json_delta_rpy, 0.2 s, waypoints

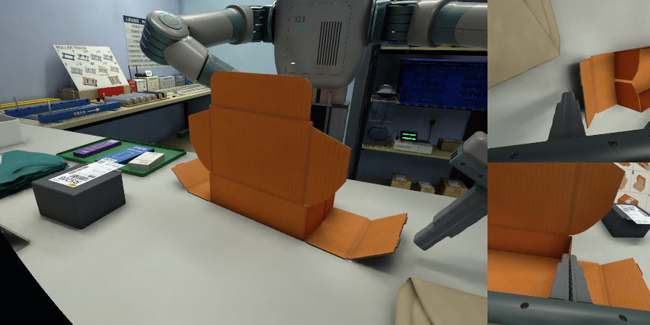R 579 -93 51, 86 -20 -47, -22 -97 0, 2. L 651 297 47, -10 -46 -88, -20 -86 47, 0. Base. Camera 1093 171 311, -86 -36 -37, -40 92 2

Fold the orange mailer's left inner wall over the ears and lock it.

{"right": {"position": {"x": -1.0, "y": 0.1, "z": -0.9}, "rotation": {"roll": 0.0, "pitch": 0.2, "yaw": 0.0}, "grip": 0.00}, "left": {"position": {"x": -6.4, "y": -17.9, "z": -21.2}}, "base": {"forward": -0.1, "left": 0.1, "turn_left": 0.0}}
